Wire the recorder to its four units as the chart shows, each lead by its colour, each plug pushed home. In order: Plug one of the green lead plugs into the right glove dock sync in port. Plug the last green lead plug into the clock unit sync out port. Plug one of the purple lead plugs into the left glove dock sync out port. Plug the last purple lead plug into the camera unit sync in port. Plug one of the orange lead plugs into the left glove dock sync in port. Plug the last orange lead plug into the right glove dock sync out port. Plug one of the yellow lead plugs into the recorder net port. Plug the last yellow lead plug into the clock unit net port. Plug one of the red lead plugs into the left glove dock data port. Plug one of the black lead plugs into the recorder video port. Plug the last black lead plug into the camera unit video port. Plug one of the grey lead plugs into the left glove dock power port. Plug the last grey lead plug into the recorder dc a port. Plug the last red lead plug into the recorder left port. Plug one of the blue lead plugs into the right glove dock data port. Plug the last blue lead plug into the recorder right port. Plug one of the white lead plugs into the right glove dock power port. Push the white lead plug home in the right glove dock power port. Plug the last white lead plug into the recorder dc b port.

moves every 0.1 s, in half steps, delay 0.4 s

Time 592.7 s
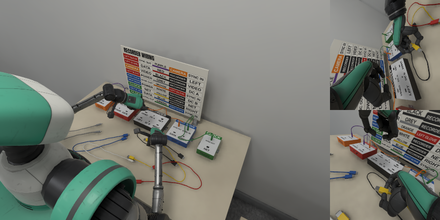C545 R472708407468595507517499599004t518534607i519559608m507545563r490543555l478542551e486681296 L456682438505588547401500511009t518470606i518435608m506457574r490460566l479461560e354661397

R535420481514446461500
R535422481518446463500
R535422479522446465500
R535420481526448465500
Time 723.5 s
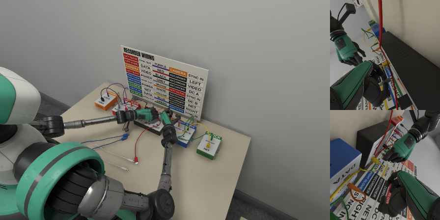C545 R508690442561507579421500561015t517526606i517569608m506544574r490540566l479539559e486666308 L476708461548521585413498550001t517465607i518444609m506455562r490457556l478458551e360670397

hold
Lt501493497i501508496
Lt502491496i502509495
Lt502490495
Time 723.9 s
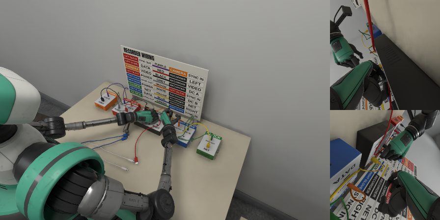C545 R507690442561507579421500561015t517526606i517569608m506544574r490540566l479539559e486666308 L476710460548521585413498550001t517465607i518444609m506455562r490457556l478458551e362670396

L498502500t502489494i503511493
L498496500t502488494i502512493
L498490500
L496484502
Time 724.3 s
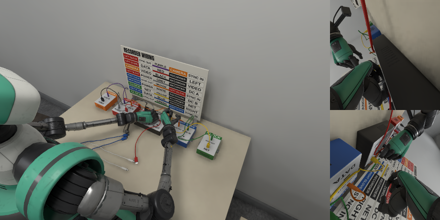C545 R507690442561507579421500561015t517526606i517569608m506544574r490540566l479539559e486666308 L476711460548521585413498550001t517465607i519444609m506455562r490457556l478458551e362670396

L496478500i497513491
L498478500t502492496i498509494
L500482500t502495497i498507495
L502490500
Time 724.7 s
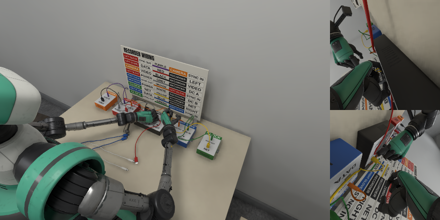C545 R508691442561507579421500561015t517526606i517569608m506544574r490540566l479539559e486666308 L476709460548521585413498550000t517464606i523444610m506455562r490457556l478458551e361670397

Li499506496
hold
hold
hold
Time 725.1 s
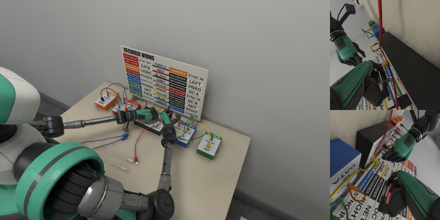C545 R507690442561507579421500561015t517526606i517569608m506544574r490540566l479539559e486666308 L476706460548521585413498550000t516464606i520444609m506455562r490457556l478458551e359670398

hold
L498514498498500502500
L498526498496500502500
L498526498
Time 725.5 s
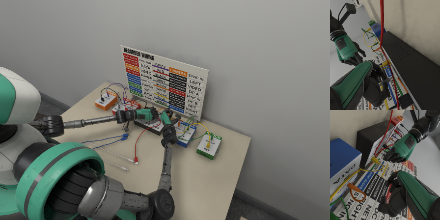C545 R507690442561507579421500561015t517526606i517569608m506544574r490540566l479539559e486666308 L476706460548521585413498550001t517465606i518444609m506455562r490457556l478458551e359670398

L500516500t500494497
L500510500
L500508500t501494498
L498508500
hold
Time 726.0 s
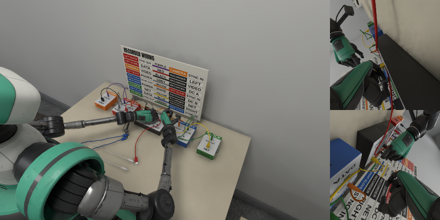C545 R507690442561507579421500561015t517526606i517569608m506544574r490540566l479539559e486666308 L476710460548523585413498550001t517465606i518444609m506455562r490457556l478458551e360670397

Lt503493497i502508496
L500504500t503492496i502509495
Lt503489495i502511494m500500501
L498506502t503484491i502515490
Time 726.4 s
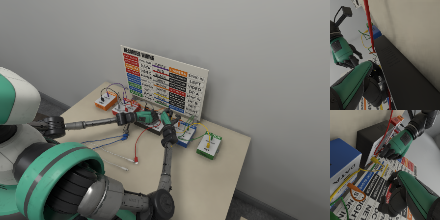C545 R507690442561507579421500561015t517526606i517569608m506544574r490540566l479539559e486666308 L476711460548523585413499550001t516465606i518444609m506455562r490457556l478458551e361670397

L496508502t504481489i504518488
L496510502
L496514500
L498516500i504518487
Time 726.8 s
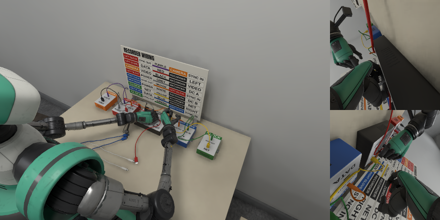C545 R507690442561507579421500561015t517526606i517569608m506544574r490540566l479539559e486666308 L476711460548523585413499550000t516465606i519444609m506455562r490457556l478458551e361670397

L498520502
L496522502
L496522502
L496522502
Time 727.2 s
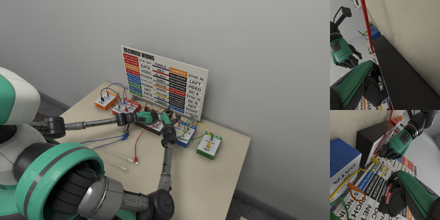C545 R507690442561507579421500561015t517526606i517569608m506544574r490540566l479539559e486666308 L476712460548522585413499550000t515464606i518444609m506455563r490457556l478458551e362670396

hold
hold
R504464498498500502500 L498506500
R510430492496500504500 L498500500t505488493i503512491m500501502r500501502l500501501
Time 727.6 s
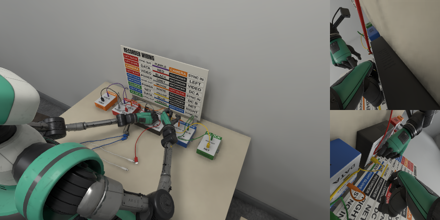C545 R507690442561507579421500561015t517526606i517569608m506544574r490540566l479539559e486666308 L476713460549522585413499550000t514464606i519444609m506455563r490457556l478458551e363670396

R523428475488500509500 L500498500t503499498i500500497m500500506r500503504l501503503
R532458457479500515500 L498496496t502506502i499491499m500501506r500502508l501502507
R536490450477500517500 L491482482500496500500t502507500i499490499m500501508r500501507
R532514455481500515500 L485462467498492500500t502508501i499490500m500501506r500500505
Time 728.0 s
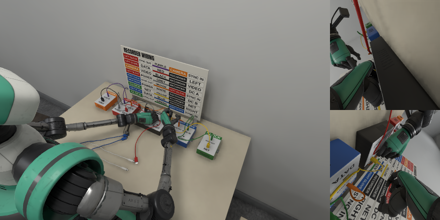C545 R507688442561507579421500561015t517526606i517569608m506544574r490540566l479539559e487665308 L476713460548522585413499550000t515464606i519444609m506455563r490457556l478458551e363670396

R519516473488500509500 L482430459492480502500t501504500i500496500m500501504l500500502
R507506488 L480408461486466505500t500501500i500500501m500500502r500500501e489538433
R500500498 L478404463472464509500r500500501l500500501
L476420463459468512500i500501500e511506484
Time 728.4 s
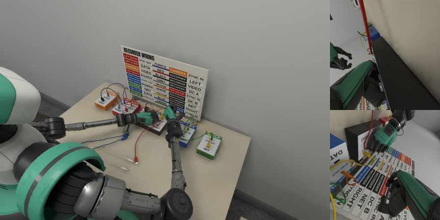C545 R513679435560521577421500561015t517526606i517569608m506544574r490540566l479539559e500649301 L475712459547523585413498549007t517469607i518437608m506456570r490460563l479461557e360671396

L478440461451476512500e507486524
L480458461445482512500e506476544
L480466463443484512500e506468554
L478468461442486509500e508464554
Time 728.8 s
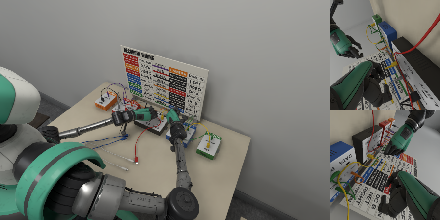C545 R515681431559528576421500561015t517526606i517569608m506544574r490540566l479539559e503644299 L470694450528538588405500530012t518472606i518434608m506457574r490460566l478461559e356677386

L480468461442486507500e506462552
L480468463446488508500e506462548
L487480475464492504500e505476530
hold
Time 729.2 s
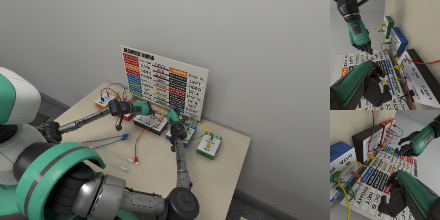C545 R515681431559528576421500561015t517526606i517569608m506544574r490540566l479539559e503644299 L465688443514566574402500519011t518472606i518434608m506457574r490460566l478461559e357674393

hold
hold
R486500495492492506500t500499500 L481498511
R472502489483488511500 L463498520
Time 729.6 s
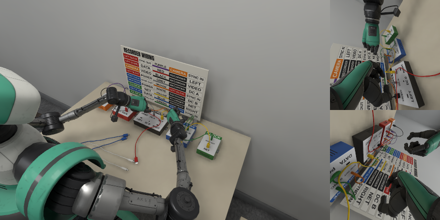C545 R515681431559528576421500561015t517526606i517569608m506544574r490540566l479539559e503644299 L461683435505588548401500511011t518472606i518434608m506457574r490460566l478461559e358667402

R469502483477486513500 L451500528
R467506481477486515500 L451502526
R471504481475486515500 L453500526
R471506479473486515500 L453500526
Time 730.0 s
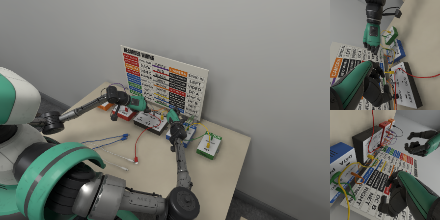C545 R514681430556532577419500559016t517526606i517569608m506544574r490540566l479539559e506637300 L459683436505588547401500510011t518472606i518434608m506457574r490460566l478461559e355667403

R471504479473486513500 L451498528
R469506481473486513500e496416544 L449498528
R457508478465480517500e488412556 L443500530e474496501
R445508472453476520500e479410567 L438500533e450496504
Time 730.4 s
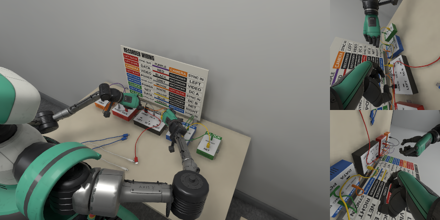C545 R506683427544549575414500551016t517525606i517569608m506544574r490540566l479539559e510618306 L449683442505588547401500511011t518472606i518434608m506457574r490460566l478461559e346668404

R438512463445472520500e475430565 L453502526
R436510463443472516500e475456561 L477498515
R434512463441472513500e473472565
R434514463441470511500e471484567
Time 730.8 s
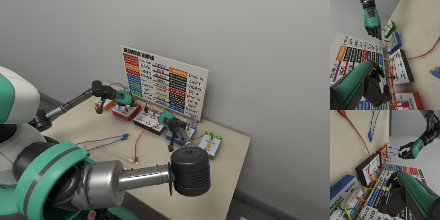C545 R498685422529568568408499540016t517525606i517569608m506544574r490540566l479539559e508601316 L438683448505588547401500511011t518472606i518434608m506457574r490460566l478461559e337667404

R431516465442470509500e471502569
R429518465442470507500e471520571
R429518467442470503500e471532571
R429522465442470501500e465546571
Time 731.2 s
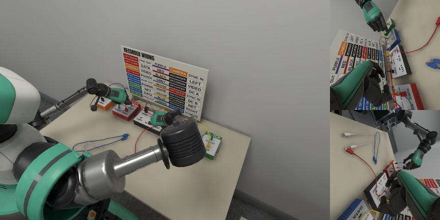C545 R484688414509591540402500522016t517525606i517569608m506544574r490540566l479539559e503594328 L434683451505588547401500511011t518472606i518434608m506457574r490460566l478461559e334667405

R429530465444472498500e461560572
R431540465444472496500e451572574
R437562467448474492500e445594568
R443586472454476492500e435616557
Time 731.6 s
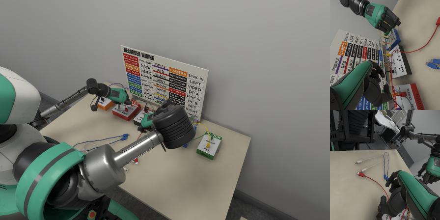C545 R470693406500600502400500501016t517525606i517569608m506544574r490540566l479539559e497600342 L434683451505588547401500511011t518472606i518434608m506457574r490460566l478461559e334667405

R457598478468482493500e434612545
R471594485480488495500e437596527
R486562491490494498500e459562512
R494528496
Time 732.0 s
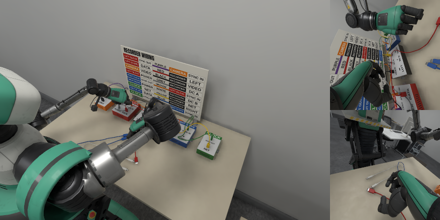C545 R457703398507593465402500482016t517525606i517569608m506544574r490540566l479539559e487619355 L434683451505588547401500511011t518472606i518434608m506457574r490460566l478461559e334667405

hold
hold
hold
hold
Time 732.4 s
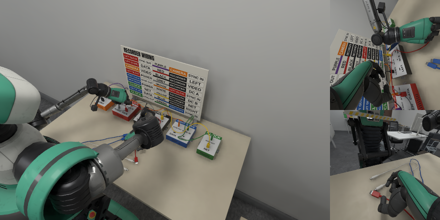C545 R452718394512587453403499475016t517525606i517569608m506544574r490540566l479539559e478632359 L434683451505588547401500511011t518472606i518434608m506457574r490460566l478461559e334666405

Re504506494
hold
hold
hold
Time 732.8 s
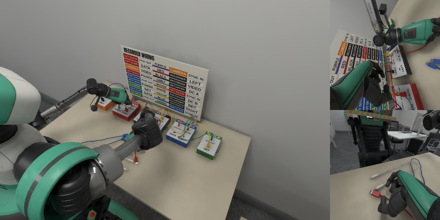C545 R452719395512587453403500475016t517525606i517569608m506544574r490540566l479539559e478633359 L434683451505588547401500511011t518472606i518434608m506457574r490460566l478461559e334667405

R500500500500502500500
hold
hold
hold
R500446500t500503500i500497500
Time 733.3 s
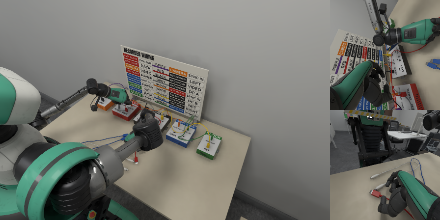C545 R452719395512587453403500475016t517525606i517569608m506544574r490540566l479539559e478634359 L434683451505588547401500511011t518472606i518434608m506457574r490460566l478461559e334667405

R500400500t501508500i501492500
R502412500t500506500i500498500
Rt501504498i501497498m500500499r500500499l500500499
Rt500500499i500496500m500500501r500500501l501500500
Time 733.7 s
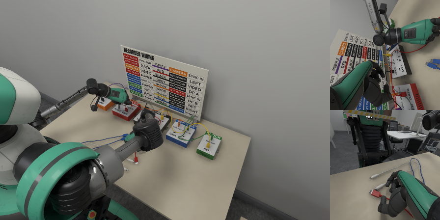C545 R452719394512587453403500476016t517525606i517569608m506544574r490540566l479539559e478634359 L434683451505588547401500511011t518472606i518434608m506457574r490460566l478461559e334667405

Rt501500500
Rt500501501i500496501m500500501r500500501l500500501
Rt500503501i500497500
Rt499504500
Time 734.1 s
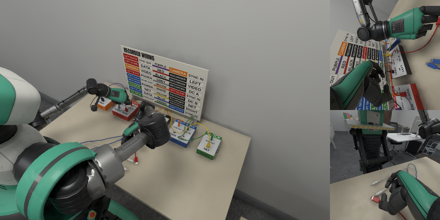C545 R452705394512588453403500476007t518532605i518563607m506544573r490540565l479539559e484625356 L434683450505588547401500511011t518472606i518434608m506457574r490460566l478461559e334667405

Rt500501499
R496500500502500500500t500504498i501495498m500500498r500500498l501500498
R490504502504502504500t500501500i500499500m499500500r500500499l501500500
R480510503508504508500t501502499i501497498m500500499l500500499
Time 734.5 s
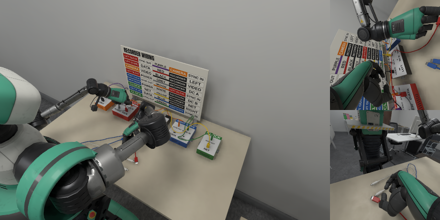C545 R452705394511587453403500476003t518533607i518559608m506544574r490540566l479539560e484625356 L434683451505588547401500511011t518472606i518434608m506457574r490460566l478461559e334667405

R466518505511506515500t500500501i500502501m500500501r500500501l500500501
R452522508517510519500e506510490
R441524511521512523500i499502501
R431522517527516527500
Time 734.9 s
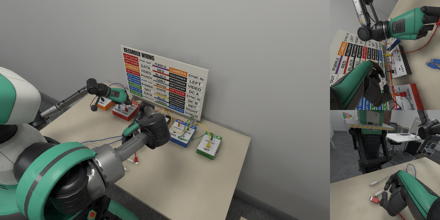C545 R451706395510588454403498476000t518536606i519556607m506543573r490540565l479539559e485625356 L434683451505588547401500511011t518472606i518434608m506457574r490460566l478461559e334667405

R423520521531520529500
R419514525533526531500e519526473
R417506530535532532500e519526471
R418498536537538532500e519530467
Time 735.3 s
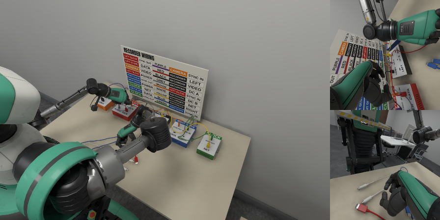C545 R438711398492594468402486483000t518536606i518558608m506544574r490540566l479539560e486629353 L434683451505588547401500511011t518472606i518434608m506457574r490460566l478461559e334666405

R426488543537542530500e520532461
R438480547535546526500e520534457
R454474550533552521500e520536453
R472470549531558517500e520534449
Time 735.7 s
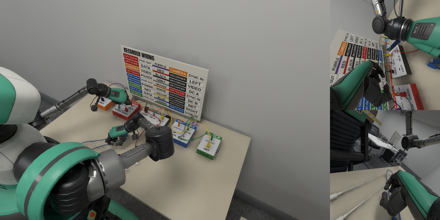C545 R422713404471595491405471495000t518536606i518558608m506544574r490540566l479539560e489633349 L434683451505588547401500511011t518472606i518434608m506457574r490460566l478461559e334667405

R492468546528560511500e518532445
R512470539522562505500e516532445
R531474529516562501500
R545482518510562494500e515530443
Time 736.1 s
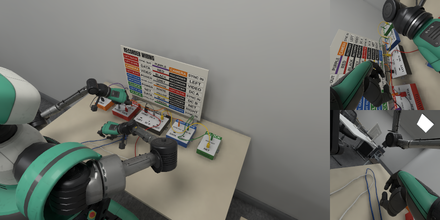C545 R411709416459588525413454517000t518536606i518558608m506544574r490540566l479539560e492639342 L434683451505588547401500511011t518472606i518434608m506457574r490460566l478461559e334667405

R558488505504562490500e511526442
R567496489497558486500e511524442
R571498475491554484500e508518444
R572506461485550479500e506516448
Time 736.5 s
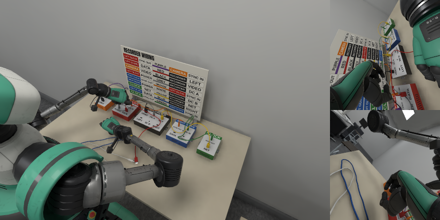C545 R415703424474581552427448544000t518536606i518558608m506544574r490540566l479539560e495645332 L434683450505588547401500511011t518472606i518434608m506457574r490460566l478461559e334667405

R570506449481544477500e506510452
R567508441479540477500e506508454
R563506435477534479500e506506458
R555504432477530479500e504502464
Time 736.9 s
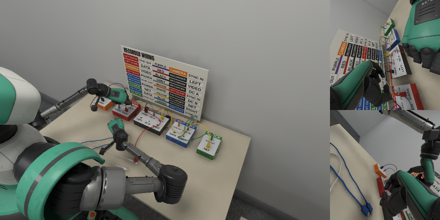C545 R431703420507585552448459575000t518536606i518558608m506544574r490540566l479539560e498650318 L434683451505588547401500511011t518472606i518434608m506457574r490460566l478461559e334667405

R549506434475524481500e503502468
R541502440477520483500e501500474
R532502443479516485500e501502478
R526498451483512485500e501500484
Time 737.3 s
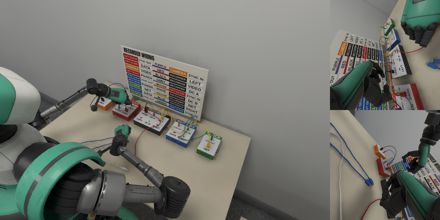C545 R445704406530589534464478591000t518536606i518558608m506544574r490540566l479539560e499651309 L434683450505588547401500511011t518472606i518434608m506457574r490460566l478461559e334667405

R520500463486508489500e501500488
R513498477490506494500
R507500486
hold
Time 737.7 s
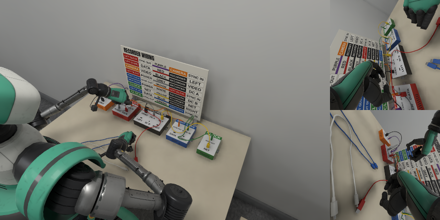C545 R451705394541589518473493596000t518536606i518558608m506544574r490540566l479539560e499651305 L434683450505588547401500511011t518472606i518434608m506457574r490460566l478461559e334667405

hold
hold
hold
R500538500500500498500
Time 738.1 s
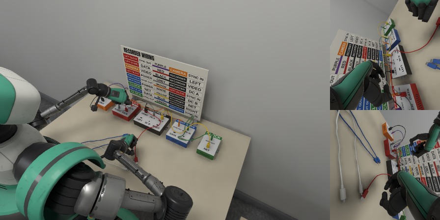C545 R454705390545589511476500597000t518536606i518558608m506544574r490540566l479539560e500650303 L434683451505588547401500511011t518472606i518434608m506457574r490460566l478461559e334667405

R500570500
R498560498
R498524500
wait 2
R518518505502500490500
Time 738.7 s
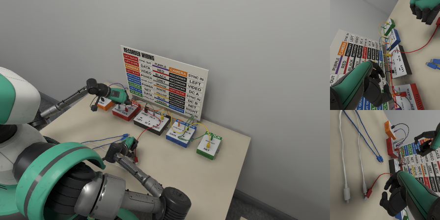C545 R454712390546588511476500597000t518536606i518558608m506544574r490540566l479539560e498653302 L434683450505588547401500511011t518472606i518434608m506457574r490460566l478461559e334667405

R536538510505500482500
R538548510505500482500
R526546507505500488500
R514538505502500494500
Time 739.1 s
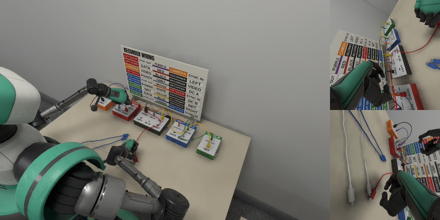C545 R454715390546588511476500597000t518536606i518558608m506544574r490540566l479539560e497654302 L434683450505588547401500511011t518472606i518434608m506457574r490460566l478461559e334667405

R506528500
R496514500
R488504497
R480500495
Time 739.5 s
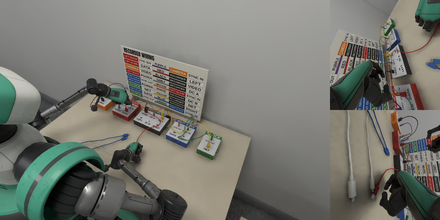C545 R461724392556582513476500597000t518536606i518558608m506544574r490540566l479539560e495657302 L434683451505588547401500511011t518472606i518434608m506457574r490460566l478461559e334667405

R476500493
R470500491e492510510
R464500490
R460500490i500501501
